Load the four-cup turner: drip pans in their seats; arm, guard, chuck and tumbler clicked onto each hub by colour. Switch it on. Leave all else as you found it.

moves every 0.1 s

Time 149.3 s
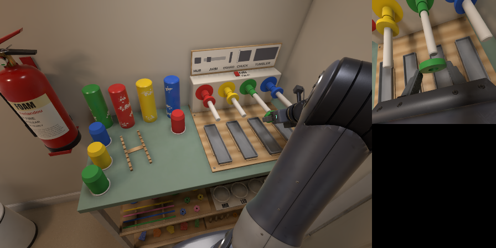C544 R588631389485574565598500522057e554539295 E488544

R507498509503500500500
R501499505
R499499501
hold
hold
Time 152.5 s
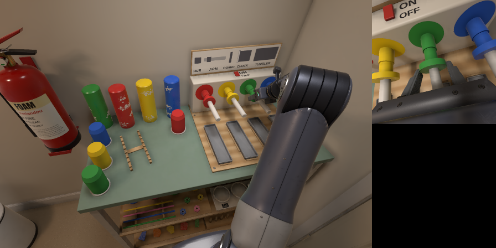C544 R581631425485573567598500522057e556551317 E488544

R498498508
R498498509
R498498510
hold
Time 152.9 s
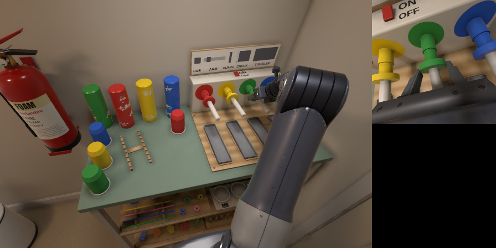C544 R581631426484574566598501522057e556552319 E488544

hold
R497498511
R497498513
hold
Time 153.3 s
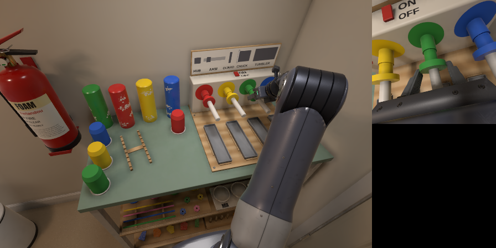C544 R581631426484574565597501522057e556552319 E488544

hold
hold
R496499513
R496499514
R496499514
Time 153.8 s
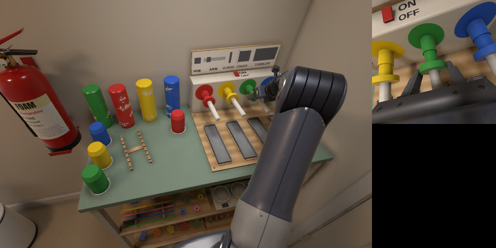C544 R581631427485574565598501522057e556553319 E488544

hold
hold
hold
R498499506
R499499501
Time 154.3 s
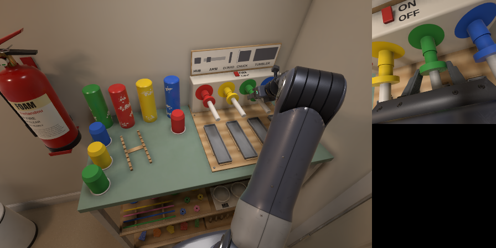C544 R581631427485574566598501522057e556553319 E488544

R499499500
hold
hold
R500499500500500500500
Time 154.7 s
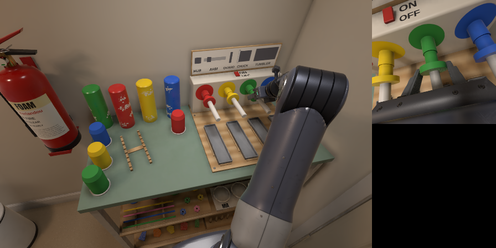C544 R581631426485573567598500522057e556552318 E488544

hold
hold
hold
R500499499500500500519
hold
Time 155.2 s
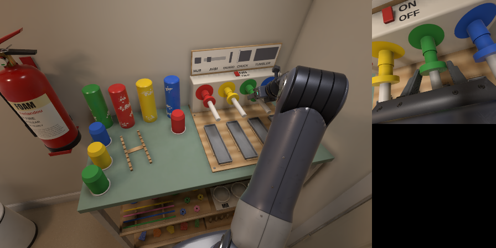C544 R581631426485573566598501522064e557552318 E488544

hold
hold
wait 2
R500500498
R500499495501500500500
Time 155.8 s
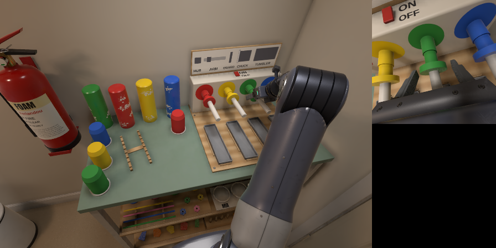C544 R581631426485573566598501522076e557552318 E488544

R501498491
R502498488
R502499488
R502500492
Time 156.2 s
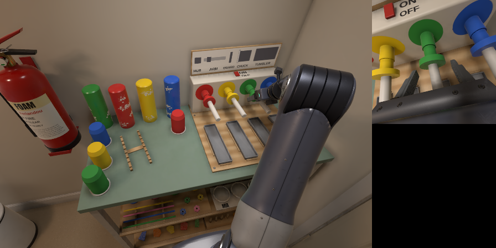C544 R582631422485573567598500522076e556550315 E488544

R501499496
hold
hold
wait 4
R499499500
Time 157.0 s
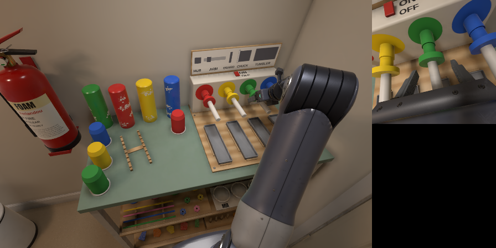C544 R582630421485573567598500522076e556550314 E488544

hold
hold
hold
R500499499500500500460
R500499499500500500460
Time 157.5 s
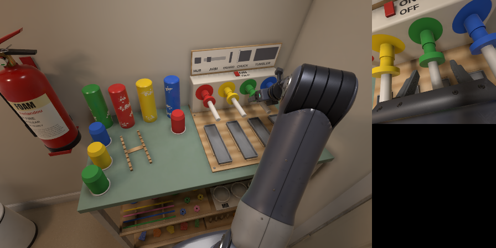C544 R582630421485573567598500522068e556550314 E488544

R500499499500500500460
hold
hold
hold
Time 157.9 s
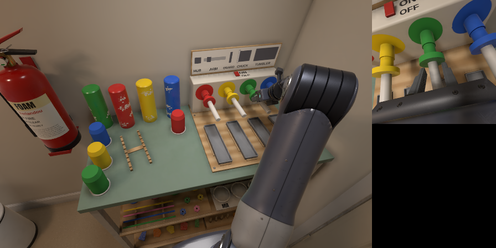C544 R582630421485573567598500522033e556550314 E488544

hold
hold
R500500500
R499500502
R499499504
